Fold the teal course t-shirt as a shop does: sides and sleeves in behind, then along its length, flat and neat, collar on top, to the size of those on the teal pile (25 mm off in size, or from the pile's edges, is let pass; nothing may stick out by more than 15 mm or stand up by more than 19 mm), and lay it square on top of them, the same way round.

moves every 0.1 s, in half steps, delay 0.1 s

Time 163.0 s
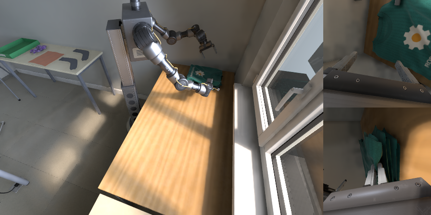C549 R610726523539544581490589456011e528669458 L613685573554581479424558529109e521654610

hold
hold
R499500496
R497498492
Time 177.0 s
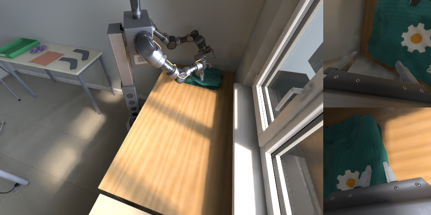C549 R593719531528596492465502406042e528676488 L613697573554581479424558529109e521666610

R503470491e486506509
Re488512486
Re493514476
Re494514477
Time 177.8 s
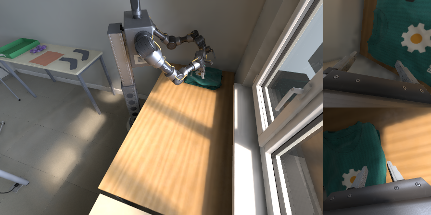C549 R593712530527596491465501406056e524680487 L613697573554581479424558529109e521666610

R499500499500500500517e500506477
R500484497501500499500
R500468492504500496534
R503454489507500493500
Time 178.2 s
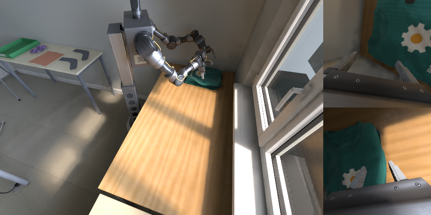C549 R593711529527596491465502406071e524681483 L613697573554581479424558529109e521666610

R503454489510498493519
R503458489510498493500
R503462489511498491506
R503472491508498491500
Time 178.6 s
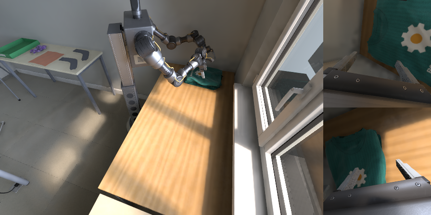C549 R594702527532595498466509406104e522682483 L613697573554581479424558529109e521666610

R501480496507498493500
R500490497504500496500
R501496499
hold
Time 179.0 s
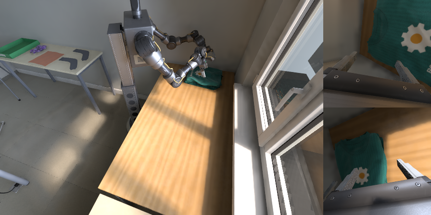C549 R594697526537593503468516407110e520683483 L613697573554581479424558529109e521666610

R500500500
hold
R500504500499500501492
R503512497497500503500
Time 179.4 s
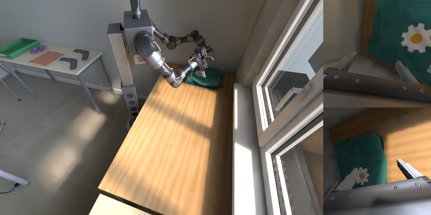C549 R594698526537593503468516407110e520683483 L613697573554581479424558529109e521666610

R506524497496500504478
R507538496493502507500
R510548496492502509489
R510554496493502507500
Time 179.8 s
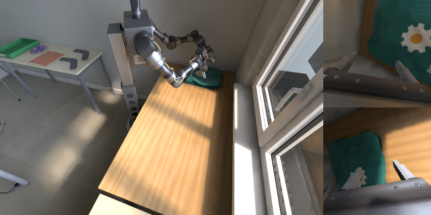C549 R595704525533594499467511406081e521683482 L613697573554581479424558529109e521666610

R506556497494500506496
R503556497496500504500
R503558497
R501560499499500501500
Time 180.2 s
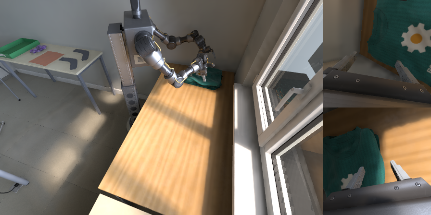C549 R597715525529596495466506406074e523682480 L613697573554581479424558529109e521666610

R500556500
R500544500
R500534500
R497526500
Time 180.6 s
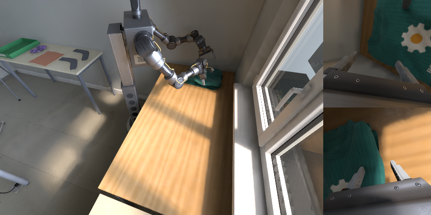C549 R597726524529596495466505406074e523683477 L613697573554581479424558529109e521666610

R497522500
R500516500
R501510501501500499492
R499506504503500500500
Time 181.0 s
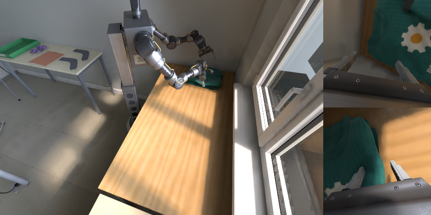C549 R597729525529596495466506406074e523683476 L613697573554581479424558529109e521666610

R502508507504500499486
R502508507507498498500
R501508504511498497493
R502508507515498496500
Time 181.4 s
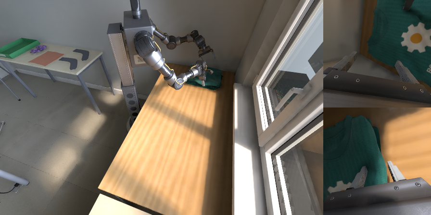C549 R597730526531595500466511406054e522683476 L613697573554581479424558529109e521666610

R502510507517496494494
R502510507518496493500
R502508507517496494493
R503508508517496494500
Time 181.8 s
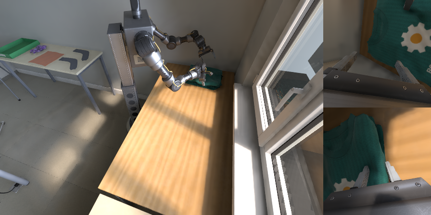C549 R598730528535593513469525408041e518686475 L613697573554581479424558529109e521666610

R502508507514498497495e477512506
R502506510511498497500
R502506510508498497500
hold
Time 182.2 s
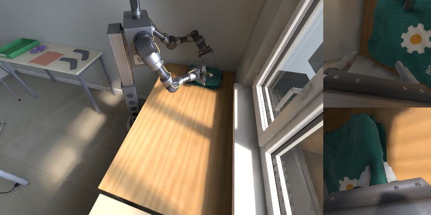C549 R598730529538590522471534410037e514688475 L613697573554581479424558529109e521666610

hold
hold
hold
R500506500493500504505
R499506496486502506514
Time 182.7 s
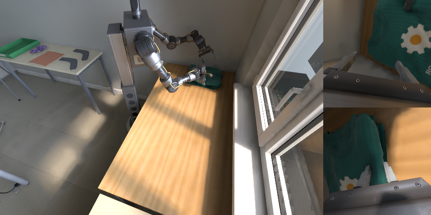C549 R598730529538590523472535411037e513689475 L613697573554581479424558529109e521666610

R497504492483502506500
R497498492487502504506
R497496492
R498490493500500500511
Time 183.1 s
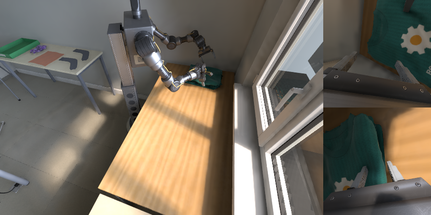C549 R598731528535593514470525408057e516687475 L613697574554581479424558529109e521666610

R498478493503500500500
R499466496503500500509
R499454499
R499450499500500500508
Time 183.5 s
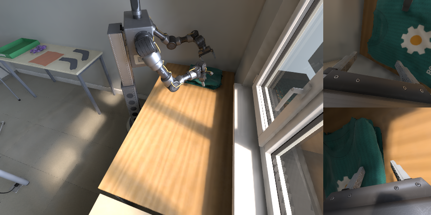C549 R597726526535592515470526408077e515688476 L613697573554581479424558529109e521666610

R500448500
R500450500500500500508
R501452499499500499500
R500454497499502499508
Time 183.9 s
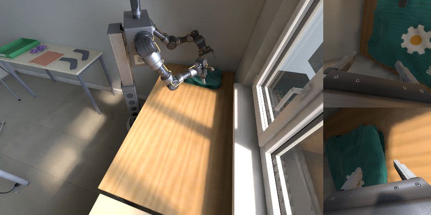C549 R597716526535592515470527408093e515687480 L613697573554581479424558529109e521666610

R500454494496502499500
R498456493493502499507
R500458492491500497500
R500460492491500497500
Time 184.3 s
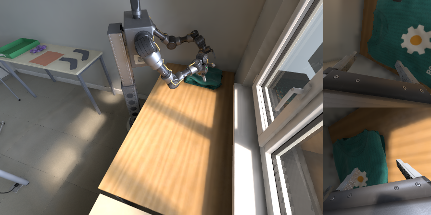C549 R597707525536592512469525408108e516686483 L613697573554581479424558529109e521666610

R500470492
R500480494496502499500
hold
hold
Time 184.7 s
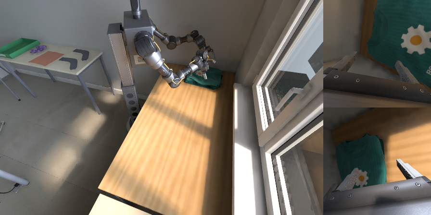C549 R597700524538592508469521407108e518684484 L613697573554581479424558529109e521666610

R500500500
hold
hold
B501500495
B503500481
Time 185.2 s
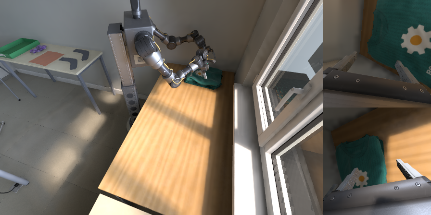C549 R597700524538592508469521407108e519684483 L613697573554581479424558529109e521666610

R500500497 L500500497 B505500462
L503500494 B506500447
R501502493 L503500491 B507500443
B507500450
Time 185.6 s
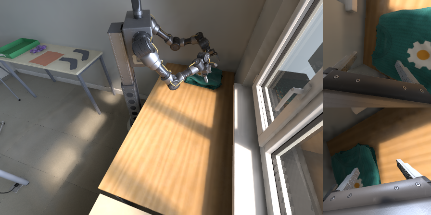C549 R598700507539592503459520411108e516684477 L620697554552581473428558537109e531666603

B505500464
L499500507 B502500484
R499498507 L497500509
hold
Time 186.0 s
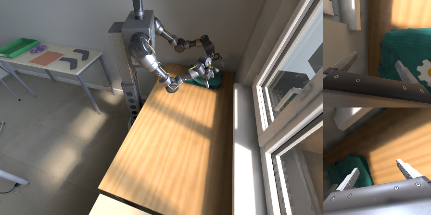C549 R598700493539592500451521415108e513684470 L624697539549581469431558543109e541666593

hold
hold
hold
L500500503499498501500
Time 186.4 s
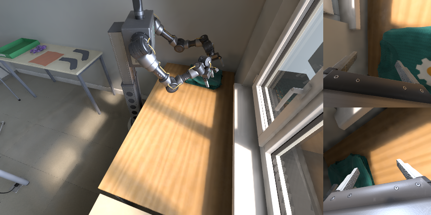C549 R598700494539592500451521415108e513684470 L624697540549581469431558543109e540666594

L500500506497494503500
L502500510496490504500
L502502513494486506496
R500500500 L505504518492482509500
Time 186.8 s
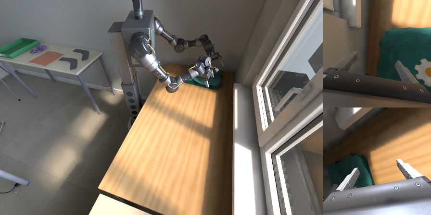C549 R598700494539592500451521415108e513684470 L624697541549582470428557538109e540666594

L506504523489478511494
L505504527487472513500
L505506530487470513497
L506508528486470514500
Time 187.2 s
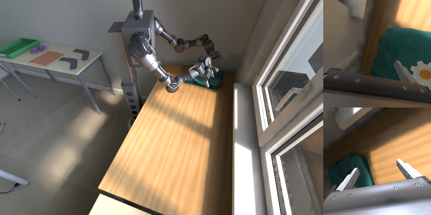C549 R598700494539592500451521415108e513684470 L625698546547583471418554520100e540666593

L506508528486468514497
L506508528487468513500
L505508530489468514500
L506508531487468513500
